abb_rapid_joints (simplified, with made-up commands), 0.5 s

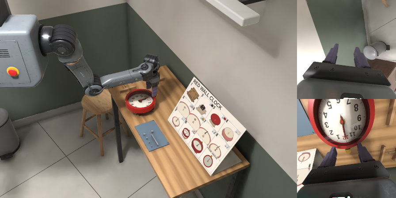R joints 14 7 74 90 -50 -106 41, 268 -625 106, 0 -1 -100, 92 40 -1, 64. L joints -33 -4 -3 123 6 -35 72, 416 226 144, 82 2 -57, -57 19 -80, 50. Torso joints 602. Base. Camera -1083 -574 1279, 74 -2 -68, -3 -100 0
T_ROB_R: MoveAbsJ [13.9,6.8,74.4,90.2,-49.6,-105.7,40.9], v10, fine, tool0;
T_ROB_R: g_MoveTo 64.1;
T_ROB_L: MoveAbsJ [-32.5,-3.7,-3.3,122.9,5.6,-35.2,71.9], v10, fine, tool0;
T_ROB_L: g_MoveTo 50.1;
Set_torso [601.6];
Set_base [0.0,0.0,0.0];

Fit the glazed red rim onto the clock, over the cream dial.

T_ROB_R: MoveAbsJ [10.9,-4.6,77.0,102.1,-50.7,-105.3,39.5], v150, fine, tool0;
T_ROB_R: g_MoveTo 79.7;
T_ROB_L: MoveAbsJ [-32.5,-3.7,-3.3,122.9,5.6,-35.2,72.0], v10, fine, tool0;
